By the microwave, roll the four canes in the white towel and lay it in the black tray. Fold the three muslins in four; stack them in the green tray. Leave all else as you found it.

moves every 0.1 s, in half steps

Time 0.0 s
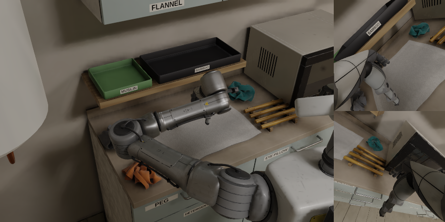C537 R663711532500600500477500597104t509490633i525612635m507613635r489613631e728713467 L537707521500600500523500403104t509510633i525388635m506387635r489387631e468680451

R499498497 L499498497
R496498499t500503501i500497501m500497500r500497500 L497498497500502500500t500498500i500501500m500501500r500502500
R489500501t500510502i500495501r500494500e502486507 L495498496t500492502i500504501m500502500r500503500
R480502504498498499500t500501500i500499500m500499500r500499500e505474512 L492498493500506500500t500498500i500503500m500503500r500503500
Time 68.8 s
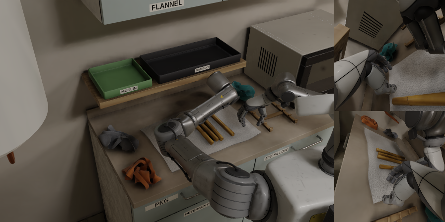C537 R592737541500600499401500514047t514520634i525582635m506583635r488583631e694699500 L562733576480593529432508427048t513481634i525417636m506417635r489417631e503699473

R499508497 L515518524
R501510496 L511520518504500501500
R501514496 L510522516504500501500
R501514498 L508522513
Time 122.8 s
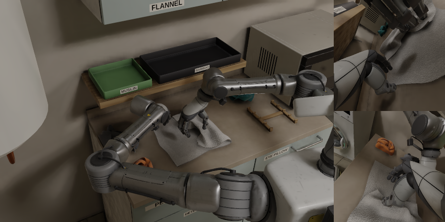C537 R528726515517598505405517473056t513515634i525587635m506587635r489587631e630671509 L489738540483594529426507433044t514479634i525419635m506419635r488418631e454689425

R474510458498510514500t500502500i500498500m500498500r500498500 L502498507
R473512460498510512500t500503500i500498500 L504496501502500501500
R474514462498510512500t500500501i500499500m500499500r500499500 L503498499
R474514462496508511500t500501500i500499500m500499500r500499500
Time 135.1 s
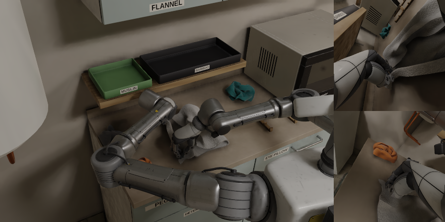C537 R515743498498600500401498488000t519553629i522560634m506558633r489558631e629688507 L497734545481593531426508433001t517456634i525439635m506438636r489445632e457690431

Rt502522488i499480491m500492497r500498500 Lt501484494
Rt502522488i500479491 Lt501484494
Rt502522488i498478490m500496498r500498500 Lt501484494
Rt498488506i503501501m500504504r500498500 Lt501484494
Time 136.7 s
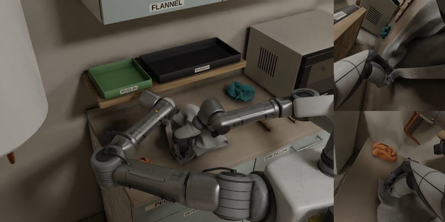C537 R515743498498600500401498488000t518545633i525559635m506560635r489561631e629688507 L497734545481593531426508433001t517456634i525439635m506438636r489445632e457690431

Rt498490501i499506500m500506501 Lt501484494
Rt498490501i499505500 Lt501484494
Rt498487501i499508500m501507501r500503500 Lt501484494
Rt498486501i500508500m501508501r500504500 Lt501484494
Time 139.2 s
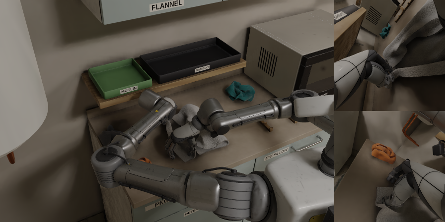C537 R513743498495600499401495488051t513516634i525583635m507583635r489584631e628689507 L497734545481593531426508433001t517456634i525439635m506438636r489445632e457690431

Rt502510500 Lt501484494
Lt501484494
Rt501507499 Lt501484494
Lt501484494
Lt501484494
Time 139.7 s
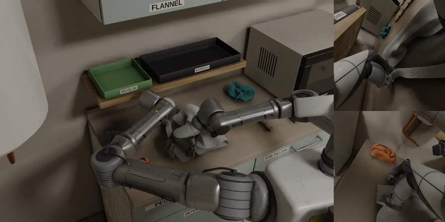C537 R513743498495600499401495488045t514522634i525583635m507583635r489584631e628689507 L497734545481593531426508433001t517456634i525439635m506438636r489445632e457690431

Rt500503500 Lt501484494
Rt500501500i500498500m500498500r500498500 Lt501484494
R503506497t500502500m500499500r500495500 Lt501484494
R505506497501500504500t500508499i500495499m500497499r500494500 Lt501484494
R507506498t500500501i500498500m500497500r500498500 Lt501484494
R507506498499500504500t500504500i500498500m500498500r500497500 Lt501484494
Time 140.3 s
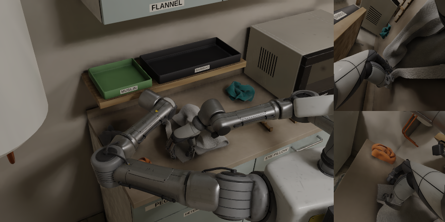C537 R513743498494600500401494488040t514524633i525580635m507581635r489579631e629690507 L497734545481593531426508433001t517456634i525439635m506438636r489445632e457690431

R507506498499500504500t501516497i499491499m500495499r500497500 Lt501484494
R509506499498500506500t500500501i500498500m500498500r500496500 Lt501484494
R511506497t500500501i500497501m500496501 Lt501484494
R511504499498500506500t500508498i500495499m500496499r500496500 Lt501484494
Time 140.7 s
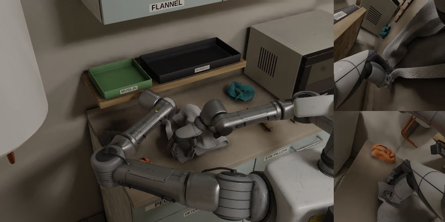C537 R514743498492600499401492488028t516532633i525575635m507577635r489576631e632691507 L497734545481593531426508433001t517456634i525439635m506438636r489445632e457690431

R511506499t502523492i499484496m500491497r500496500 Lt501484494
R509506499499500504500t504534486i498478493m500488496r500495500 Lt501484494
R507502498t502527487 Lt501484494
Rt500514494m499493499r500495500 Lt501484494
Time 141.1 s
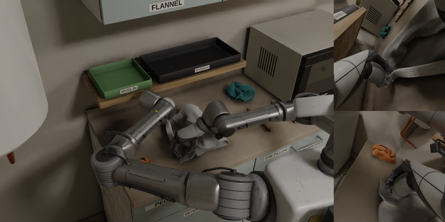C537 R516744498489599498401489488000t520554626i524562632m507566632r489570631e634693508 L497734545481593531426508433001t517456634i525439635m506438636r489445632e457690431

Rt495477509i501509504m500505504r500501500 Lt501484494
Rt495477509i501510504 Lt501484494
Ri501511504 Lt501484494
Rt497486503i501508502m500504502 Lt501484494
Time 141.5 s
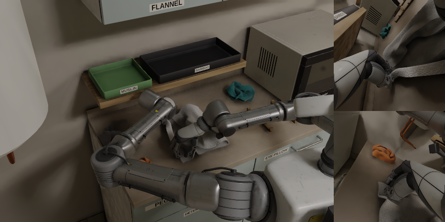C537 R516743498489599498401489488013t517541632i525570636m506569635r489571631e634693508 L497734545481593531426508433001t517456634i525439635m506438636r489445632e457690431

Rt498487502i500500499m500503501 Lt501484494
Rt498486502i500497499m500502500 Lt501484494
R503498499t498486502 Lt501484494
Rt498487502 Lt501484494
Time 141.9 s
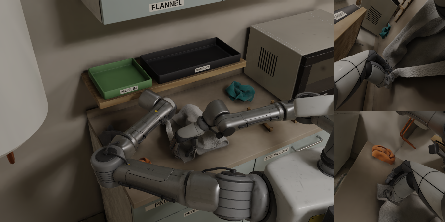C537 R516743498489599498401489488023t516533634i525571636m506572636r489571631e634692508 L497734545481593531426508433001t517456634i525439635m506438636r489445632e457690431

Rt498489502m500499500 Lt501484494
Lt501484494
Lt501484494
Rt499495501 Lt501484494
R503504499501500498500t499496501 Lt501484494
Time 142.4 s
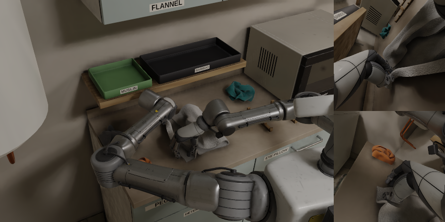C537 R516742498489599499401489488027t515527635i525571636m506571636r489571631e634692508 L497734545481593531426508433001t517456634i525439635m506438636r489445632e457690431

R503506499501500496500t499497501 Lt501484494
R503506499501500490500t500497500 Lt501484494
R501508498500500485500t500498500 Lt501484494
R499508497501500484500 Lt501484494
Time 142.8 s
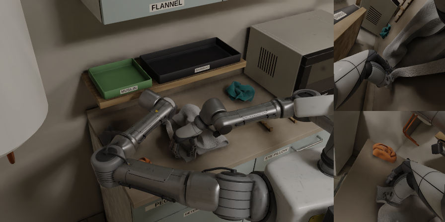C537 R515743498497600499401497488026t515528634i525571636m506571636r489571631e631689508 L497734545481593531426508433001t517456634i525439635m506438636r489445632e457690431

R499508497504500482500t500498501 Lt501484494
R501508498503500484500 Lt501484494
R503506499502500488500t500499500i500498500m500498500r500499500 Lt501484494
R503506499501500490500t500503499m500498499r500497500 Lt501484494
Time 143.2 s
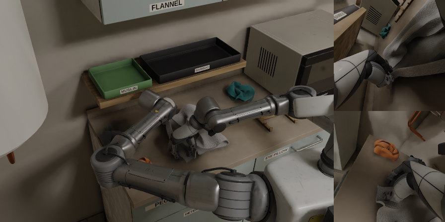C537 R515743498507600501401507488026t515529635i525570636m506571636r489571631e625685507 L497734545481593531426508433001t517456634i525439635m506438636r489445632e457690431

R504506499501500492500t501511497i499494498m500496498r500494500 Lt501484494
R507506498500500494500t502521495i499489497m500495498r500494500 Lt501484494
R509506499502500494500t503528490i498484494m500492497 Lt501484494
R509504499502500494500t503531485i498483493m500491496 Lt501484494
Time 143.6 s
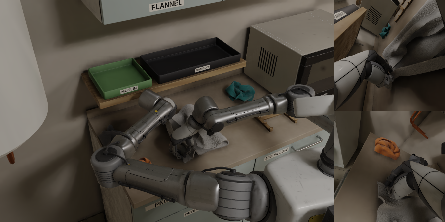C537 R516744498512599502401512488000t519550629i524559632m506563633r489564631e623683506 L497734545481593531426508433001t517456634i525439635m506438636r489445632e457690431

R509502499502500494500t502524487i498486494m500491497r500498500 Lt501484494
R509500499499500496500t501519490i498486494r500498501 Lt501484494
R511500499499500496500t501518491i498484494 Lt501484494
R511500499499500496500t501518490i498483493m499496499r500498501 Lt501484494
